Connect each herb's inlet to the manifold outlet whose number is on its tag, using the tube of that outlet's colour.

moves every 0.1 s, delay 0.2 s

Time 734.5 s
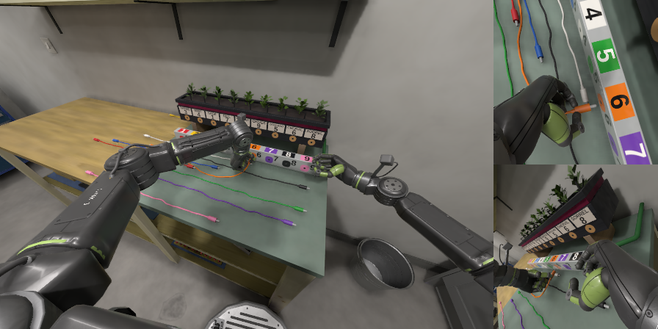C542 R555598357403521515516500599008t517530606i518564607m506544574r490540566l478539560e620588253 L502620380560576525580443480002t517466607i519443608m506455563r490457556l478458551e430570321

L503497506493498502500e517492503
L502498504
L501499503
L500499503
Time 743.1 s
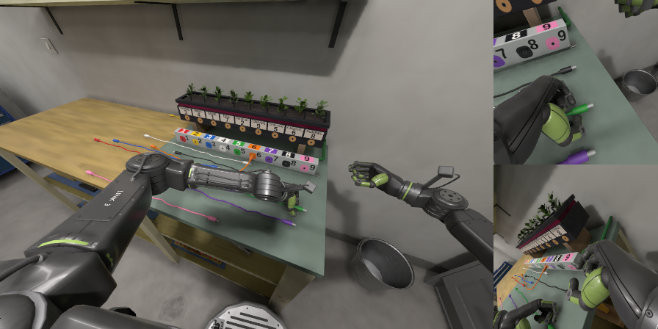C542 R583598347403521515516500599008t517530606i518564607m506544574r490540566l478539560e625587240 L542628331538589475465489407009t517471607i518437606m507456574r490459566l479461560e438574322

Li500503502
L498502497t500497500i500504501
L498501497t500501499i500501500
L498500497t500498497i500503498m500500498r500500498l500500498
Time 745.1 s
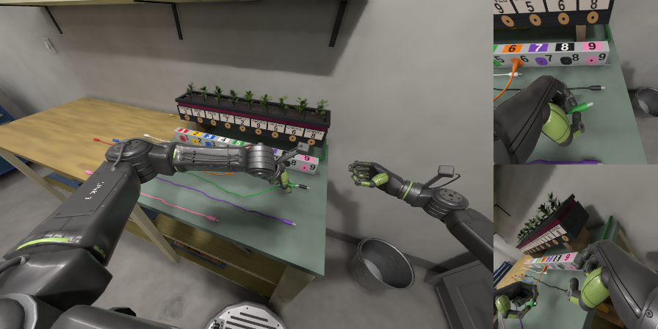C542 R583598347403521515516500599008t517530606i518564607m506544574r490540566l478539560e625587239 L532610342550584482503477403002t518466606i519442607m507455563r490458557l478458551e431564322

L477497519495483498500
L477498519495483498500
L477498518495483498500e491496498
L476498518495483498500
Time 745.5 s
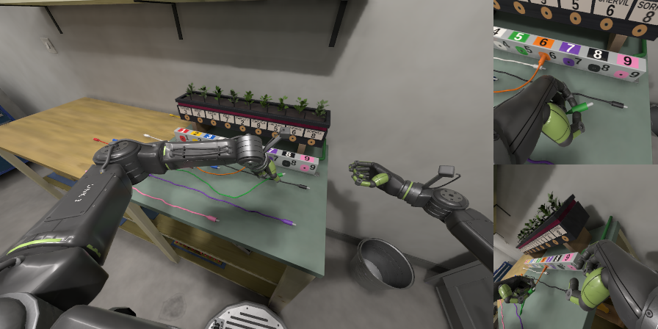C542 R583598347403521515516500599008t517530606i518564607m506544574r490540566l478539560e625587239 L522609352557581489527469409002t518466606i519442607m507455563r490457556l478458551e426565321

L475498518495483498500
L475499517495484498500
L475499517495484498500
L475499517494483498500
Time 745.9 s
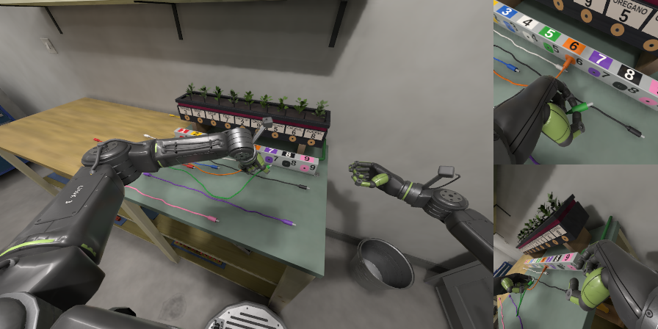C542 R583598347403521515516500599008t517530606i518564607m506544574r490540566l478539560e625587239 L512609360562579498548461422002t518466606i519442607m507455563r490457556l478458551e421565319

L475499517494483498500
L475500517495483498500
L475501517495483498500
L475501517495483498500e496496499
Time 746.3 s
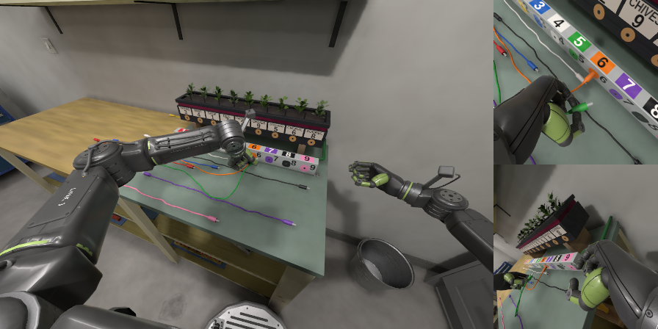C542 R583598347403521515516500599008t517530606i518564607m506544574r490540566l478539560e625587239 L502609368563577508565453440002t518466606i519442607m507455563r490457556l478458551e418565318

L476501517495483498500
L477503518495483498500t500495499i501506497
L478506518495483498500
L481511518496485498500
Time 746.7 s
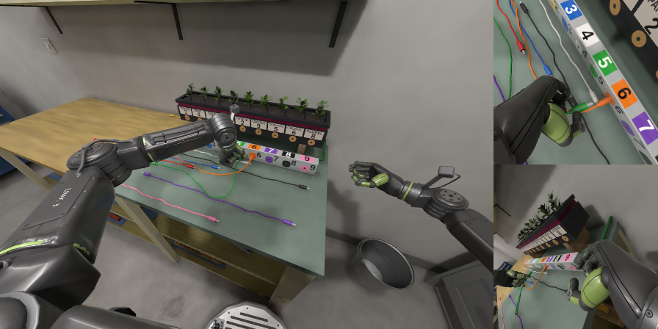C542 R583598347403521515516500599008t517530606i518564607m506544574r490540566l478539560e625587239 L491610377562576518576447463002t518466606i519442607m507455563r490457556l478458551e417565318

L484516518497488498500
L489519515498493499500
L494518512
L497511507
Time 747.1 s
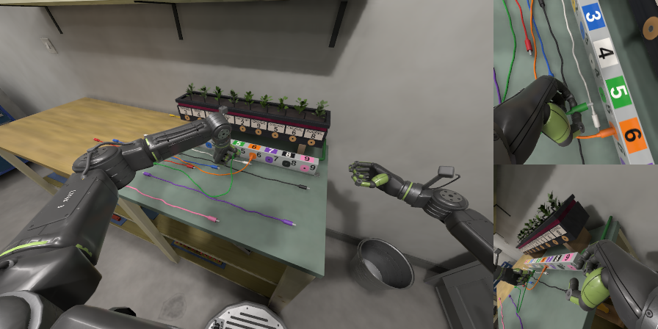C542 R583598347403521515516500599008t517530606i518564607m506544574r490540566l478539560e625587239 L484618386560576525580443480002t517466607i518443607m507455563r490457556l478458551e418568318

L499504501
hold
hold
L500498503499502500500
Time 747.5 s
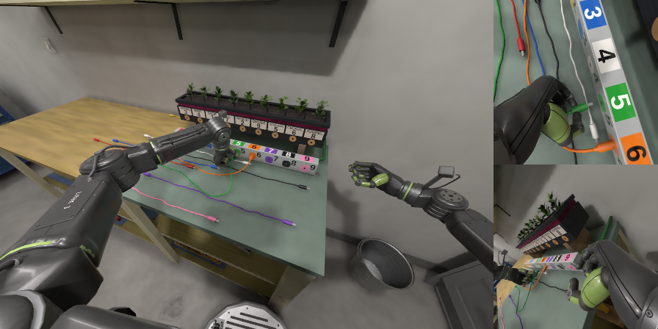C542 R583598347403521515516500599008t517530606i518564607m506544574r490540566l478539560e625587239 L484621387560576525580444480002t517466607i518443607m507455563r490457556l478458551e419569318

L502497506497504500500
L502497506497505500500
L502498505498504501500
L501499505
